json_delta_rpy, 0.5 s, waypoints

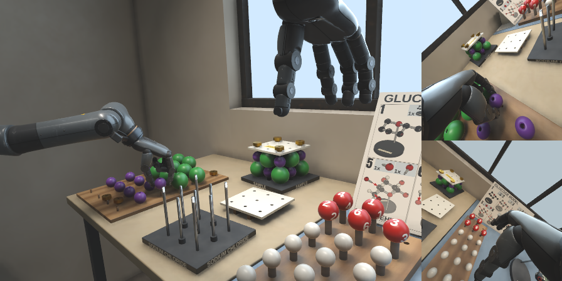R 502 -340 293, 0 0 -100, 100 0 0, 96, tips 17 -13 122, 29 106 123, 6 107 125, -18 107 121. L 529 186 53, 0 -1 -100, -93 36 0, 13, tips 15 -26 123, 25 -67 125, 6 -44 69, -13 -40 61. Base. Camera 174 -570 329, 57 80 -20, 80 -59 -8

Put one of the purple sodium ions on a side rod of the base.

{"right": {"position": {"x": 0.0, "y": -0.2, "z": -0.1}}, "left": {"position": {"x": -1.1, "y": -102.6, "z": 61.4}, "rotation": {"roll": -0.1, "pitch": -0.2, "yaw": -4.4}, "grip": 0.00, "thumb": {"thumb_x": 4.3, "thumb_y": -15.0, "thumb_z": -4.0}, "index": {"index_x": -1.0, "index_y": 15.7, "index_z": -4.9}, "middle": {"middle_x": 0.0, "middle_y": -0.5, "middle_z": -5.0}, "ring": {"ring_x": 0.0, "ring_y": -1.0, "ring_z": -3.5}}}
